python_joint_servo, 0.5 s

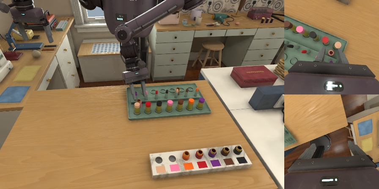R joints -16 140 24 106 -73 45 132, 444 -325 1183, 0 0 -100, 0 -100 0, 110. L joints 111 17 -124 112 -74 -14 37, 483 130 964, 40 27 -88, 57 -82 0, 41. Torso joints 770. Base. Camera 1072 242 1500, -74 -13 -66, -18 98 1
right.servo_j([-0.281, 2.445, 0.425, 1.858, -1.270, 0.785, 2.305])
right.gripper.move(0.110)
left.servo_j([1.945, 0.289, -2.162, 1.950, -1.300, -0.244, 0.653])
left.gripper.move(0.041)
torso.move(0.770)
base.move(0.000, 0.000, 0.000)

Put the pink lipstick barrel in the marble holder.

left.servo_j([1.951, 0.260, -2.178, 1.957, -1.287, -0.235, 0.685])
